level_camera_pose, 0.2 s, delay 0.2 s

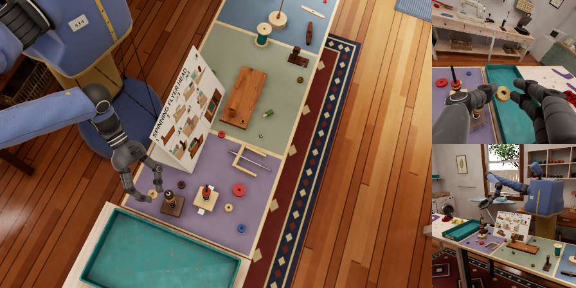R -165 1115 272, 51 52 -69, -67 -27 -69, 26, tips 0 -23 178, 15 28 178, -15 23 181. Base. Camera 1430, 3 93 36, 100 -3 0
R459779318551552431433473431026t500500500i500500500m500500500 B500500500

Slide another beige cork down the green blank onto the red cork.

R472776322544551426427472438011t500506498m500489497
